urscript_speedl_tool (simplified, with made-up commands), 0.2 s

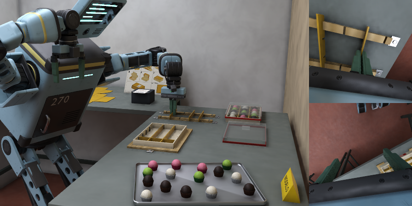R -312 213 1388, 0 100 0, 59 0 81, 110. L 93 436 1766, 0 100 0, -96 0 28, 2. Base. Camera 458, 0 22 98, 100 -1 0

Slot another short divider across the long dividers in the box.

right: speedl(in_tool([0.000, 0.000, 0.000, 0.00, 0.00, 0.00]), a=5)
right: rq_move(0)
left: speedl(in_tool([0.000, 0.000, -0.015, 0.00, 0.00, 0.00]), a=5)
left: rq_move(255)
set_base([0.000, 0.000, 0.00])
